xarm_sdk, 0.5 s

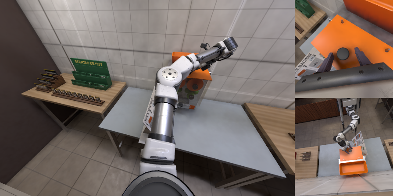R 925 -109 426, 40 49 -78, 77 -64 -1, 66. Base. Camera 252 21 718, 74 19 -65, 24 -97 0
arm.set_servo_cartesian([925.5, -109.0, 426.2, -179.6, -39.1, 49.8])
arm.set_gripper_position(513)
base.move(0.0, 0.0, 0.0)

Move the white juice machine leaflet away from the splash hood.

arm.set_servo_cartesian([872.6, -135.0, 476.9, -191.0, -35.4, 63.6])
arm.set_gripper_position(389)
base.move(0.0, 0.1, 0.0)
